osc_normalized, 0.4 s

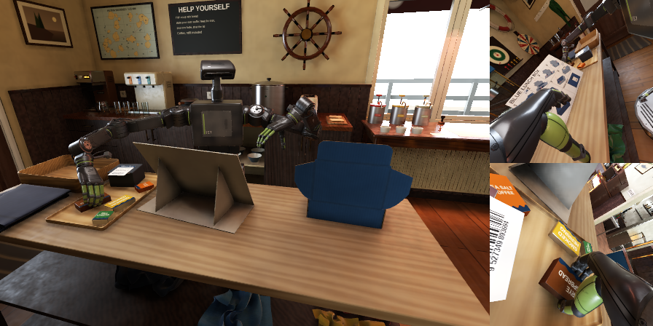R 566 -460 23, 20 -16 -97, 61 79 -1, 53, tips 16 10 124, 21 78 126, 4 79 126, -13 78 121, -28 76 109. L 393 270 190, 5 -20 -98, -24 95 -20, 96, tips 15 12 123, 21 -106 124, 4 -107 125, -13 -107 121, -28 -104 102. Base. Camera 1453 154 518, -93 0 -36, 0 100 -1

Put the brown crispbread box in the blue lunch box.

[0.003, -0.003, 0.259, 0.000, 0.000, 0.000, 0.21, 0.000, 0.000, 0.000, 0.000, 0.000, 0.000, 0.000, 0.000, 0.000, 0.000, 0.000, 0.000, 0.000, 0.000, 0.000, 0.000, 0.000, 0.000, 0.000, 0.000, 0.000, -1.00, 0.000, 0.000, 0.000, 0.000, 0.000, 0.000, 0.000, 0.000, 0.000, 0.000, 0.000, 0.000, 0.000, 0.000, 0.000, 0.000, 0.000, 0.000]
